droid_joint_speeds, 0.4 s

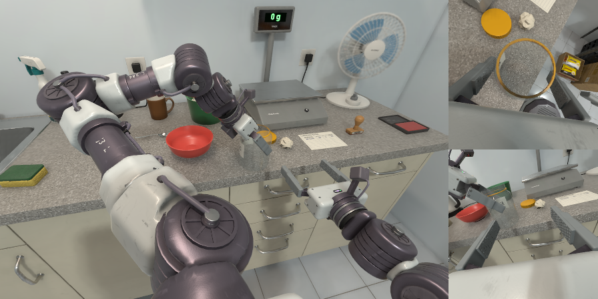R joints 67 -14 -85 86 -8 -12 -113, 368 433 84, 0 100 -7, 100 0 0, 104. L joints 75 128 -57 128 -65 5 -63, 283 580 86, 59 19 -79, 31 -95 0, 104. Torso joints 616. Camera 72 90 433, 18 79 -58, 97 -23 0

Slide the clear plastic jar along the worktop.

[0.00, 0.00, 0.00, 0.00, 0.00, 0.00, 0.00, 0.00, 0.01, -0.03, -0.07, -0.02, 0.03, -0.05, -0.02, 0.00, 0.000]
